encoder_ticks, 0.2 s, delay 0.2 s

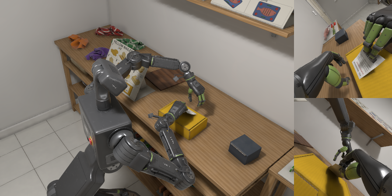R joints 47 21 -70 120 -21 -64 60, 497 65 977, 73 27 -63, 54 35 77, 0, tips 15 40 124, 24 53 125, 6 50 124, -10 43 56, -22 42 51. L joints 103 28 -110 64 135 -54 -48, 603 97 972, 1 -3 -100, -34 94 -3, 46, tips 15 -16 124, 24 -77 125, 6 -77 125, -10 -40 66, -22 -39 60. Torso joints 377. Base. Camera -226 -966 2022, 34 71 -61, 90 -44 0
2587,2285,1251,3417,1805,1323,2728,0,15,40,124,24,53,125,6,50,124,-10,43,56,-22,42,51,3225,2363,793,2780,3579,1439,1507,46,15,-16,124,24,-77,125,6,-77,125,-10,-40,66,-22,-39,60,377,0,0,2048

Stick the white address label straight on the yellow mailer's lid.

2587,2285,1251,3418,1805,1322,2728,0,15,47,121,23,49,123,5,45,121,-10,43,55,-22,42,51,3244,2391,750,2883,3571,1510,1545,36,15,-21,124,24,-72,125,6,-72,125,-10,-40,66,-21,-38,60,377,0,0,2048
